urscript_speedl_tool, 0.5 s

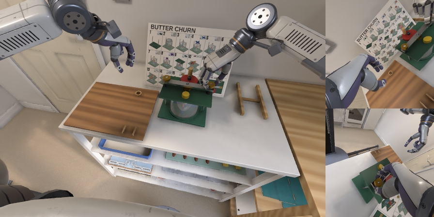R 179 351 405, 1 100 0, -98 1 -19, 22, tips 13 29 124, 25 66 125, 6 66 125, -10 40 60, -21 40 54. L -136 299 445, 0 100 0, -51 0 -86, 30, tips 15 -24 124, 24 -69 125, 6 -70 126, -10 -40 66, -21 -39 59. Base. Head 12 51. Camera 531, 0 77 64, 100 0 0

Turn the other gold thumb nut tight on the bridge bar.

speedl(in_tool([0.003, 0.001, -0.001, -0.01, 0.00, 1.79]), a=5) # right
rq_move(238) # right
set_thumb([0.002, 0.006, -0.003]) # right
set_index([-0.001, -0.006, -0.002]) # right
set_middle([0.000, -0.005, -0.002]) # right
set_ring([0.000, 0.002, -0.003]) # right
set_little([-0.001, 0.001, -0.005]) # right
speedl(in_tool([0.000, 0.000, 0.000, 0.00, 0.00, 0.00]), a=5) # left
rq_move(173) # left
set_thumb([0.000, 0.000, 0.000]) # left
set_index([0.000, 0.000, 0.000]) # left
set_middle([0.000, 0.000, 0.000]) # left
set_ring([0.000, 0.000, 0.000]) # left
set_little([0.000, 0.000, 0.000]) # left
set_base([0.000, 0.000, 0.000])
set_head([0.00, 0.00])
